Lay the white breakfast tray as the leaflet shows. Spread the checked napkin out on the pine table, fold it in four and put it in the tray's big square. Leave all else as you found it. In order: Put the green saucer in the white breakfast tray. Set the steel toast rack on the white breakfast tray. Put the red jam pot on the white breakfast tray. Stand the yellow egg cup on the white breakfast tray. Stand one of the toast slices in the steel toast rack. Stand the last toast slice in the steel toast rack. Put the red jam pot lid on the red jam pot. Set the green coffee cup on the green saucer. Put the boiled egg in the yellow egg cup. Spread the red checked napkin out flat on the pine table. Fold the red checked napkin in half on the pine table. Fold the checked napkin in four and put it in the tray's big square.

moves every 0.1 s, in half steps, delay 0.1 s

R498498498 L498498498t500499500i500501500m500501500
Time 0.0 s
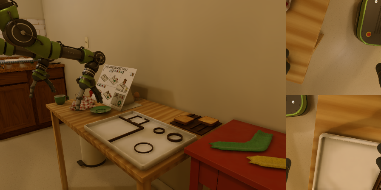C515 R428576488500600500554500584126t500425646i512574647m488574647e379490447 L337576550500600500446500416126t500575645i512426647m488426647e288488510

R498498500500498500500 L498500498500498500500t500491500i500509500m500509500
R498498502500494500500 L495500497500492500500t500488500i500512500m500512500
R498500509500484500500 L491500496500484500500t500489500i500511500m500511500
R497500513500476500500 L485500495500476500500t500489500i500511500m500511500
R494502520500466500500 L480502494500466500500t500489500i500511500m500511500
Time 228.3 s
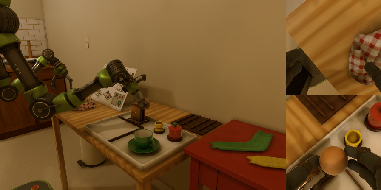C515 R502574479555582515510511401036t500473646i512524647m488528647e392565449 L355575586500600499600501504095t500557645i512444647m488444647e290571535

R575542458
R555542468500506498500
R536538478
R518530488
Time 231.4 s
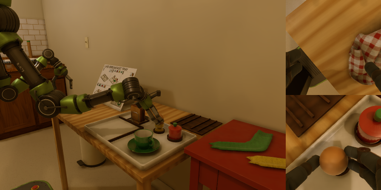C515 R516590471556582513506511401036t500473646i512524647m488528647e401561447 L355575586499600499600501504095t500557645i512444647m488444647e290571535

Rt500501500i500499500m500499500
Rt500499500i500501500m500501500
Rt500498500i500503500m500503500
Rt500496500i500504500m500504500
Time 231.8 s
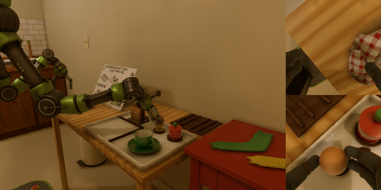C515 R516590471556582513506511401038t500472646i512525647m488529647e401561447 L355575586499600499600501504095t500557645i512444647m488444647e290571535

Rt500494500i500508500m500506500
Rt500490500i500511500m500508500
hold
hold
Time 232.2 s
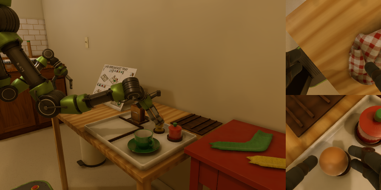C515 R516590471556582513506511401051t500466646i512532647m488534647e401561447 L355575586499600499600501504095t500557645i512444647m488444647e290571535

hold
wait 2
R498496498 L498496500
R498484498e502486500 L498486500e500486502
R498468498e502468500 L498470500e500470500
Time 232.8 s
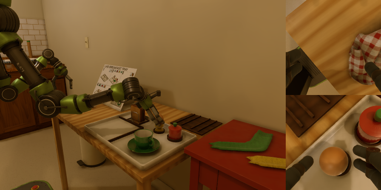C515 R516590471556582513506511401060t500461646i512538647m488538647e401561447 L355575586499600499600501504095t500557645i512444647m488444647e290571535

R498448500e502452502 L498450498e502452502
R498434500e504444501 L496436499e505444505
R498432500e504442501 L496434499e505442505
R498432500e504442501 L498434500e505442505
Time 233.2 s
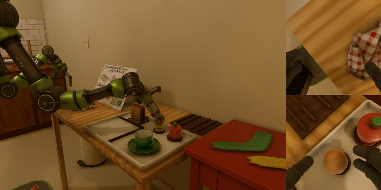C515 R516584471556582513506511401060t500461646i512538647m488538647e401555447 L355569586499600499600501504095t500557645i512444647m488444647e291565536

R498438500e502442502 L498440500e502442502
R498440500e502442500 L498442500e502442502
R496448501e500444500 L498450500e498444498
R496460499e498450500 L498462500e494450493
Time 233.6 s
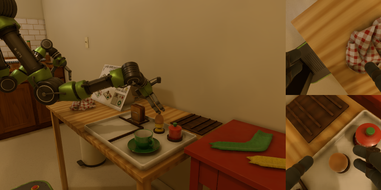C515 R516574471556582513506511401060t500461646i512538647m488538647e401546447 L355559586499600499600501504095t500557645i512444647m488444647e291556536

hold
R498490498
hold
hold
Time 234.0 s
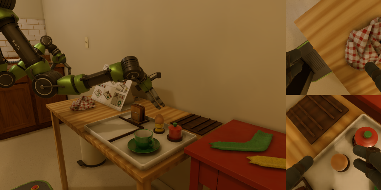C515 R516569471556582513506511401060t500461646i512538647m488538647e401540447 L355554586499600499600501504095t500557645i512444647m488444647e290550535

hold
L496498499
R496496501t500503500i500496500m500496500
R489496508498498502500t500512500i500488500m500488500
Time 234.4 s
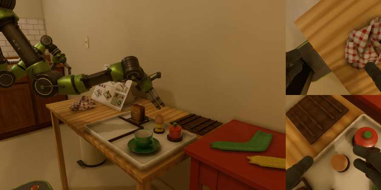C515 R516569471556582513506511401060t500461646i512538647m488538647e401540447 L355554586499600499600501504095t500557645i512444647m488444647e290550535

R479498519498494502500t500512500i500488500m500488500
R460498535497486507500t500512500i500487500m500487500
R441500553498480509500t500503499i500497499m500497499
R421500571496472511500t500507498i500495499m500495499
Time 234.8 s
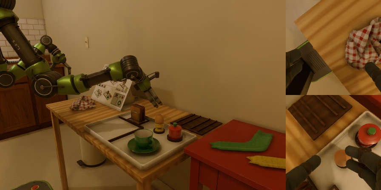C515 R513569474554583514510511401034t500474646i512524647m488525647e400540447 L355554586499600499600501504095t500557645i512444647m488444647e290550535

R405502585495468513500t500501500i500499500m500499500
R396504593493466514500t500504499i500496499m500496499
R393506597493464516500t500505499i500495499m500495499
R393510597493464516500t500500501i500499500m500499500
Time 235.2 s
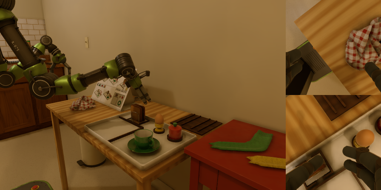C515 R499570488545587520525509404028t500477645i512522646m488522646e395542450 L355554586499600499600501504095t500557645i512444647m488444647e290550535

R393510597491462516500t500502500i500499500m500498500
R391514598491462514500t500499501i500501501m500501501
R393512597491462514500
R391516598489464515500
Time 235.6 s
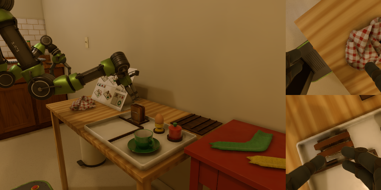C515 R482572504533591523544507410025t500478645i512520646m488521646e390544454 L355554586499600499600501504095t500557645i512444647m488444647e290550535

R393516597488464513500
R394518599488464513500
R393520597488464513500
R393520597488464511500
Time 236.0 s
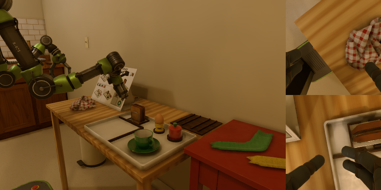C515 R465575520522595523560505420026t500478645i512521647m488521647e387545459 L355554586499600499600501504095t500557645i512444647m488444647e290550535

R393522597488464511500
R395522597486464509500
R395524597486464509500
R395526597486464509500
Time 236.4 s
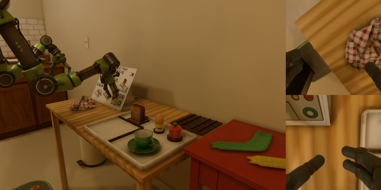C515 R448579536512597519575503434026t500478645i512521647m488521647e385544465 L355554586499600499600501504095t500557645i512444647m488444647e290550535

R393528597486464509500
R393528597485464507500
R393530597485464505500
R393532597485464505500
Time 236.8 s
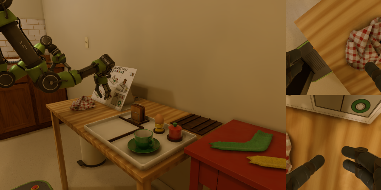C515 R434583550506599513585502447026t500478645i512521647m488521647e385542473 L355554586499600499600501504095t500557645i512444647m488444647e290550535

R395534597485464505500
R404532589486466503500
R414528579488470502500
R432522559492478502500
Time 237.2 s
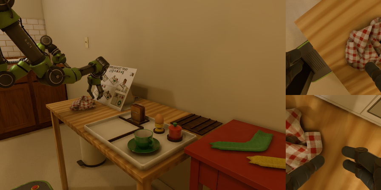C515 R416589567501600503594500467026t500478645i512521647m488521647e385538486 L355554586499600499600501504095t500557645i512444647m488444647e290550535

R450516543494484501500
R470510524
hold
hold
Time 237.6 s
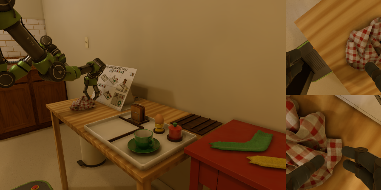C515 R408592574501600500597499476026t500478645i512521647m488521647e384534494 L355554586500600499600500504095t500557645i512444647m488444647e290550535

hold
hold
R501508496
R503520493
R505536493
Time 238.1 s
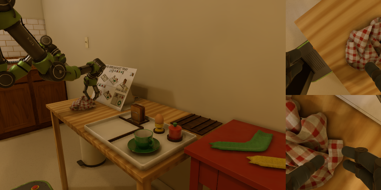C515 R408593575500600500597500476026t500478645i512521647m488521647e384533494 L355554586500600499600500504095t500557645i512444647m488444647e290550535

R505546493500498502500
R505546495
R503540495
R501534496
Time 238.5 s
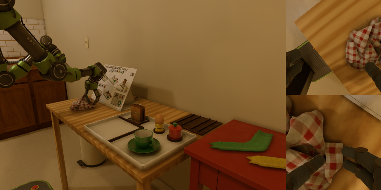C515 R409600574499600500597500476026t500478645i512521647m488521647e385533494 L355554586500600499600500504095t500557645i512444647m488444647e290550535

R502530498
R504522497
R507512496
R515504495
